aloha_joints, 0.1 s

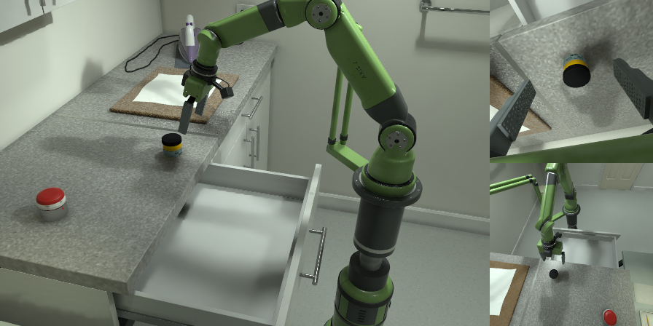R joints 47 32 83 -15 57 -15, 353 -384 271, 19 -21 -96, 74 68 0, 102. Camera 784 638 844, -42 -73 -54, -87 50 0
[0.827, 0.560, 1.442, -0.265, 0.995, -0.264, 0.98]

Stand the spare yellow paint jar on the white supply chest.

[0.827, 0.485, 1.517, -0.267, 1.003, -0.265, 0.98]
